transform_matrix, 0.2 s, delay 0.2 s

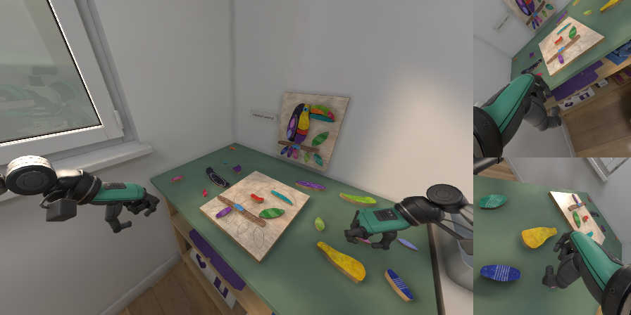R 461 -353 838, 2 0 -100, 21 98 1, 21, tips 17 22 107, 17 72 108, 7 44 74, -10 40 66, -21 39 59. L 437 270 945, -1 0 -100, -77 64 1, 17, tips 17 -25 106, 17 -69 108, 6 -43 74, -10 -40 66, -21 -39 60. Base. Camera 167 3 1288, 88 4 -48, 4 -100 -1
right matrix: -0.978 0.205 0.021 0.461 0.205 0.979 0.001 -0.353 -0.020 0.006 -1.000 0.838; gripper: 0.021; thumb: 0.017 0.022 0.107; index: 0.017 0.072 0.108; middle: 0.007 0.044 0.074; ring: -0.010 0.040 0.066; little: -0.021 0.039 0.059
left matrix: -0.641 -0.767 -0.009 0.437 -0.767 0.641 0.001 0.270 0.005 0.007 -1.000 0.945; gripper: 0.017; thumb: 0.017 -0.025 0.106; index: 0.017 -0.069 0.108; middle: 0.006 -0.043 0.074; ring: -0.010 -0.040 0.066; little: -0.021 -0.039 0.060
base: 0.000 0.000 0.000

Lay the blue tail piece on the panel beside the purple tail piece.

right matrix: -0.999 -0.031 0.007 0.387 -0.031 1.000 0.003 -0.388 -0.007 0.003 -1.000 0.835; thumb: 0.017 0.023 0.107; little: -0.022 0.039 0.059
left matrix: -0.641 -0.768 -0.009 0.437 -0.768 0.641 0.002 0.270 0.004 0.008 -1.000 0.945; index: 0.017 -0.070 0.108; little: -0.021 -0.039 0.059
